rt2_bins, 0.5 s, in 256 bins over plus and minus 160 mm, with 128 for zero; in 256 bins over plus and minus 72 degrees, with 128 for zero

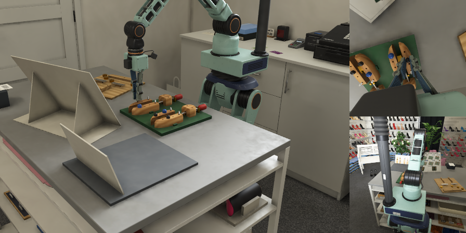R 581 -9 78, -1 0 -100, -4 -100 0, 14. Base. Camera 1462 1218 638, -61 -68 -40, -75 66 1

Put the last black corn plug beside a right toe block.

0 128 128 120 128 128 128 241 128 128 128
